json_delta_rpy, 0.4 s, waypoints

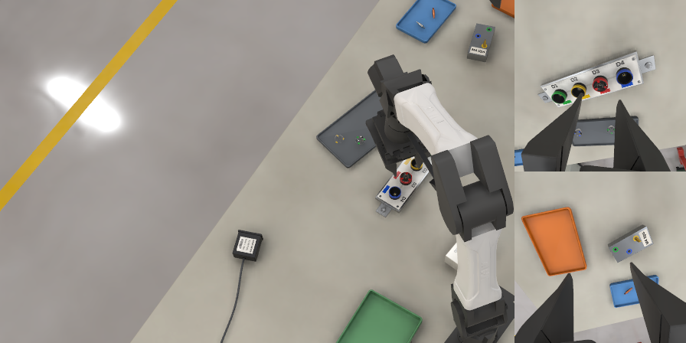R 399 -294 117, -2 5 -100, -3 100 5, 75. L 336 133 66, 11 -9 -99, 51 86 -2, 45. Camera -99 792 1516, 40 -29 -87, -75 -65 -13

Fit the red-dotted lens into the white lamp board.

{"right": {"position": {"x": 0.0, "y": 0.1, "z": 0.0}}, "left": {"position": {"x": -0.7, "y": 0.5, "z": 25.6}, "rotation": {"roll": -0.1, "pitch": -0.1, "yaw": 0.0}}}
